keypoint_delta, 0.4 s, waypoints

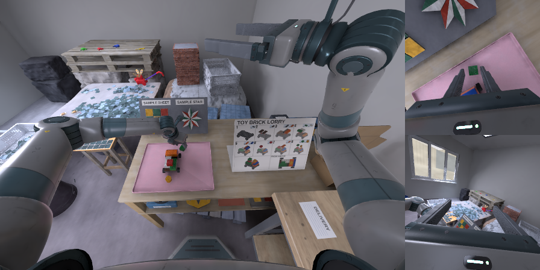R 61 83 416, -76 7 64, 64 -9 77, 128. L -132 658 524, 12 94 32, 93 1 -36, 48. Head 0 47. Camera 712, 0 74 68, 100 0 0

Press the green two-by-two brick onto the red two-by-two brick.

R500500500 L501527503502499499503500501
